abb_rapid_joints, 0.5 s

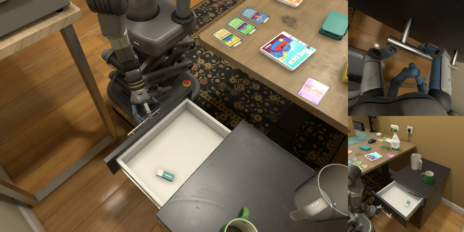R joints -35 70 125 -26 -49 77, 266 258 -5, 19 54 -82, 94 -34 0, 39, tips 0 -34 123, 40 0 123, 0 18 123, 17 0 79. Torso joints 11. Camera 558 659 769, -40 -36 -84, -69 73 2
MoveAbsJ [-35.0,70.3,125.0,-25.6,-49.1,77.1], vmax, fine, tool0;
g_MoveTo 39.2;
Set_thumb [0.0,-34.5,123.5];
Set_index [39.9,0.0,123.1];
Set_middle [0.0,18.1,122.9];
Set_ring [17.3,0.0,79.2];
Set_torso [11.0];

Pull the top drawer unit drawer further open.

MoveAbsJ [-31.6,69.5,128.6,-24.6,-49.3,74.5], vmax, fine, tool0;
g_MoveTo 39.6;
Set_thumb [0.0,-34.4,123.5];
Set_index [56.8,0.0,122.0];
Set_middle [0.0,18.6,123.8];
Set_ring [17.2,0.0,79.2];
